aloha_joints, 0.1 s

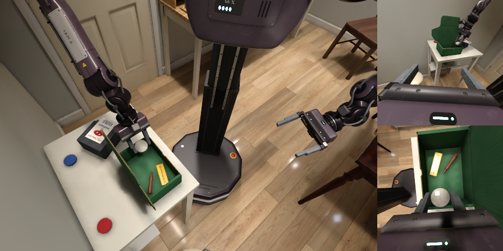R joints 32 78 -91 113 -19 -19 -128, 294 -268 107, 21 26 -94, 78 -63 0, 50. L joints -29 88 -57 110 31 41 -143, 223 241 219, 43 -84 -33, -89 -46 4, 110. Torso joints 945. Base. Camera 636 -36 801, -56 -9 -83, -19 98 3
[-0.500, 1.535, -0.992, 1.914, 0.537, 0.724, -2.489, 1.00, 0.566, 1.353, -1.594, 1.976, -0.326, -0.326, -2.232, 0.45, 0.945, 0.000, 0.000, 0.000]

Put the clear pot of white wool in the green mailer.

[-0.501, 1.535, -0.991, 1.913, 0.538, 0.724, -2.489, 1.00, 0.544, 1.226, -1.630, 1.835, -0.269, -0.327, -2.253, 0.42, 0.945, 0.000, 0.000, 0.000]
